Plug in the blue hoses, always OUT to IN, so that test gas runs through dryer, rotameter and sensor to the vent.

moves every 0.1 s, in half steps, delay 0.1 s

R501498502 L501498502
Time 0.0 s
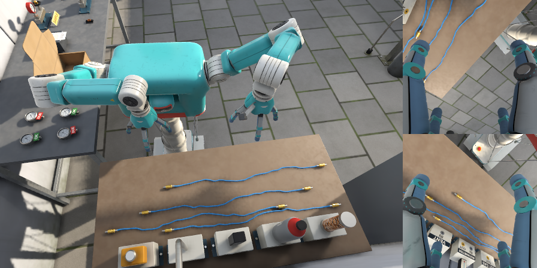C560 R454676354500600499600500505126t500427623i572500623m500572623r428500623e384637367 L543659354500600500400500496126t500573623i573500623m500427623r427500623e572628417

B500500502
B499500508
B499500516
B498500525
L501496506 B497501533
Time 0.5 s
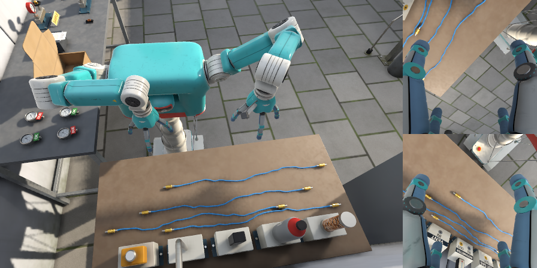C560 R456676355500600500600500509126t500427623i572500623m500572623r428500623e386637365 L546659358500600500400500492126t500573623i573500623m500427623r427500623e572628422

B497502541
B497503547
B496504554
B495505561
R501496502 B495507567
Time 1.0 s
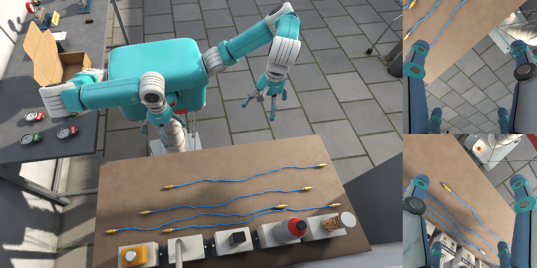C560 R469676359500600499597500525126t500427623i572500623m500572623r428500623e399637356 L557659378500600500403500475126t500573623i573500623m500427623r427500623e572628445

L501498502 B495509573
L503498501 B495511579
R501498502 B494513583
B494515586
B494517592
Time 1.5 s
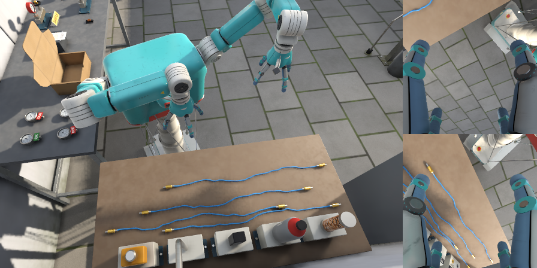C560 R487676368500600499587500549126t500427623i572500623m500572623r428500623e419637348 L567659409500600500412500452126t500573623i573500623m500427623r427500623e565628478

L501498502 B495519596
R503498501 B497521598
B498523598
B498526590
B498528584
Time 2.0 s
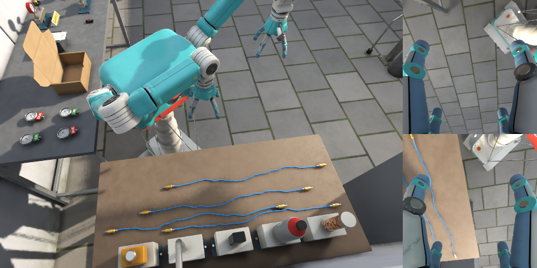C560 R506676385500600499567501574126t500427623i572500623m500572623r428500623e448637345 L569659449500600500432500427126t500573623i573500623m500427623r427500623e545629514

B498530583
B498533576
B497535569
L499498498 B497537566
B497539559
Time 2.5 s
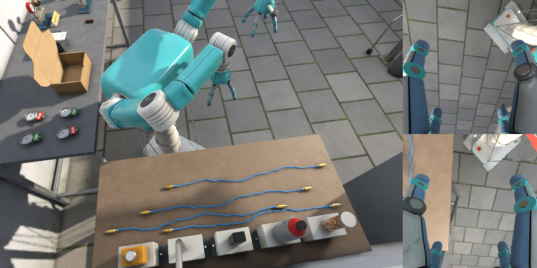C560 R518676403500600499544500590126t500427623i572500623m500572623r428500623e474637348 L561659482500600500455500411126t500573623i573500623m500427623r427500623e520628537

B497541552
L502498499 B498543545
R499498498 B498544538
B498546524
B497548516
